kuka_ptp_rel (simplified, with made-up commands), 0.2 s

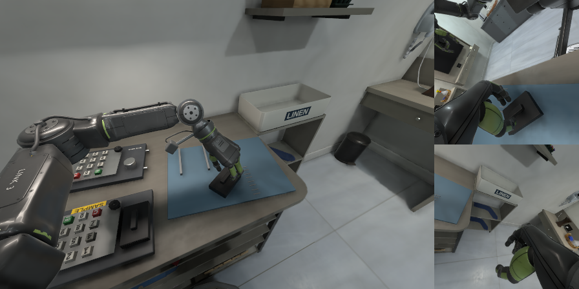R joints 139 91 -98 123 92 -94 32, 351 -385 234, -1 0 -100, 100 0 -1, 28, tips 15 17 124, 15 77 125, 6 43 74, -10 40 66, -21 39 60. L joints 90 38 -87 101 115 -63 -62, 434 46 69, 18 -8 -98, 42 91 0, 35, tips 15 -22 124, 24 -72 125, 6 -72 125, -10 -40 66, -21 -39 60. Torso joints 292. Base. Head 10 41. Camera 104 13 470, 75 14 -65, 18 -98 0

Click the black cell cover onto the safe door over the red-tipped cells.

R: PTP_REL {A1 0.00, A2 0.04, A3 -0.01, A4 -0.02, A5 0.00, A6 0.01, A7 -0.05}
R: GRIP(28.4)
L: PTP_REL {A1 -0.44, A2 -0.32, A3 -0.24, A4 0.08, A5 -0.54, A6 0.55, A7 0.18}
L: GRIP(34.5)
